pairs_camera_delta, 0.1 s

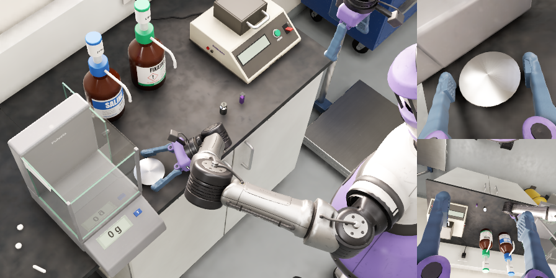R 308 -219 1365, -3 53 85, -70 59 -40, 100. L -163 88 1735, -89 43 17, -30 -81 50, 100. Camera 1541, 3 -53 -85

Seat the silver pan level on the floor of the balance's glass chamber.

R: position x=+0 y=+0 z=+0 | L: position x=+1 y=+0 z=+0 rotation rx=+0.0 ry=+0.1 rz=+0.1 grip=-40
